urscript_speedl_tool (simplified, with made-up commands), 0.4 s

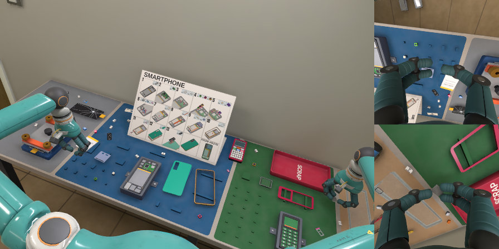R 630 831 602, -1 100 1, -62 -1 79, 13, tips 0 -16 130, 12 14 131, -12 14 131. L -339 772 705, 10 99 -5, -95 11 29, 14, tips 0 16 130, 12 -15 131, -12 -15 131. Base. Camera 881, 6 65 76, 100 -9 0

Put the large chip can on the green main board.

right: speedl(in_tool([0.112, 0.129, -0.094, 0.00, -0.01, 0.04]), a=5)
right: rq_move(255)
right: set_thumb([0.000, 0.000, 0.000])
right: set_index([0.000, 0.000, 0.000])
right: set_middle([0.000, 0.000, 0.000])
left: speedl(in_tool([0.000, 0.000, 0.000, 0.00, 0.00, 0.00]), a=5)
left: rq_move(225)
left: set_thumb([0.000, 0.000, 0.000])
left: set_index([0.000, 0.000, 0.000])
left: set_middle([0.000, 0.000, 0.000])
set_base([0.000, 0.000, 0.000])
